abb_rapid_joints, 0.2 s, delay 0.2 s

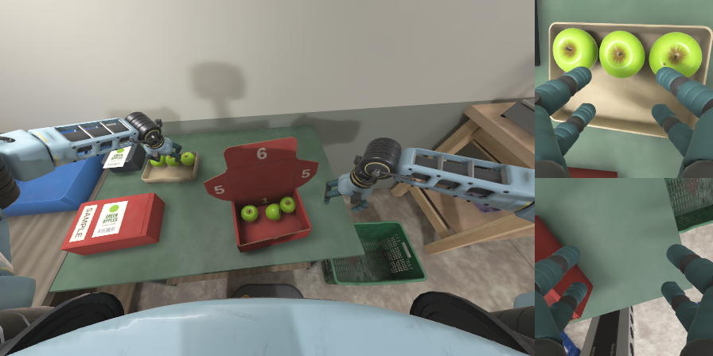R joints 82 68 -98 126 -106 76 -14, 394 -236 134, 8 2 -100, -28 -96 -4, 70, tips 18 -43 131, 19 43 131, -19 43 131, -19 -43 131. L joints 94 51 -120 77 -107 52 -47, 609 398 108, 36 22 -91, 14 -97 -18, 52, tips 19 34 131, 19 -34 131, -19 -34 131, -19 34 131. Torso joints 771. Base. Head 0 55. Camera 126 0 640, 57 0 -82, 0 -100 0
T_ROB_R: MoveAbsJ [81.8,68.5,-98.1,126.0,-105.5,75.7,-13.9], vmax, fine, tool0;
T_ROB_R: g_MoveTo 69.8;
T_ROB_R: Set_thumb [18.5,-43.1,131.3];
T_ROB_R: Set_index [18.6,42.9,131.1];
T_ROB_R: Set_middle [-18.6,42.9,130.8];
T_ROB_R: Set_ring [-18.6,-42.9,131.2];
T_ROB_L: MoveAbsJ [93.6,50.9,-119.7,76.9,-106.8,52.3,-47.0], vmax, fine, tool0;
T_ROB_L: g_MoveTo 51.8;
T_ROB_L: Set_thumb [18.7,33.8,131.1];
T_ROB_L: Set_index [18.6,-34.1,130.8];
T_ROB_L: Set_middle [-18.6,-34.2,131.3];
T_ROB_L: Set_ring [-18.6,34.2,131.0];
Set_torso [770.7];
Set_base [0.0,0.0,0.0];
Set_head [-0.1,54.9];

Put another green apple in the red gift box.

T_ROB_R: g_MoveTo 70.3;
T_ROB_R: Set_thumb [18.5,-43.7,131.2];
T_ROB_R: Set_middle [-18.6,42.6,130.8];
T_ROB_R: Set_ring [-18.6,-43.2,131.2];
T_ROB_L: MoveAbsJ [90.6,49.0,-119.1,71.5,-106.1,48.2,-49.0], vmax, fine, tool0;
T_ROB_L: g_MoveTo 51.9;
T_ROB_L: Set_thumb [18.7,33.7,131.1];
T_ROB_L: Set_index [18.6,-34.4,130.8];
T_ROB_L: Set_middle [-18.6,-33.8,131.3];
T_ROB_L: Set_ring [-18.6,33.8,131.0];
Set_base [0.1,-0.1,0.0];
